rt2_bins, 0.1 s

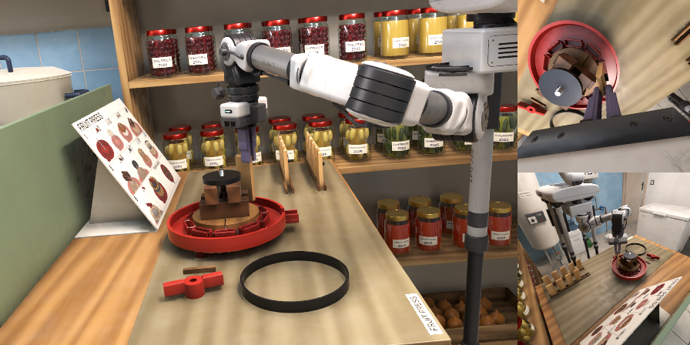R 685 -19 167, 1 0 -100, -57 -82 0, 9. Base. Camera 669 1052 432, 0 -96 -27, -100 2 -8

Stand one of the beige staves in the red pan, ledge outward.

0 128 128 124 128 128 128 254 128 128 128
